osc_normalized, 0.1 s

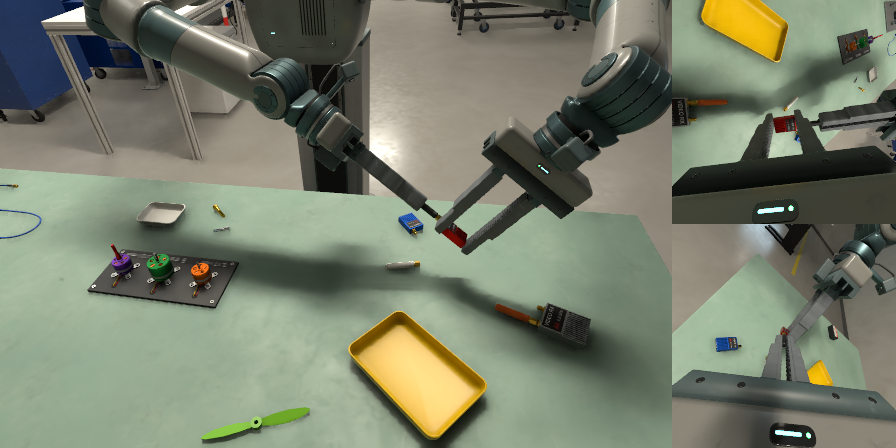R 636 353 112, 16 82 -55, 83 20 53, 8. L 665 418 81, 7 -56 -83, -16 -82 54, 39. Camera 1137 385 481, -73 -23 -64, -26 96 -5

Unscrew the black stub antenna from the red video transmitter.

[0.000, 0.000, 0.000, -0.046, -0.260, 0.177, 1.00, 0.000, 0.000, 0.000, 0.000, 0.000, 0.000, 0.55]
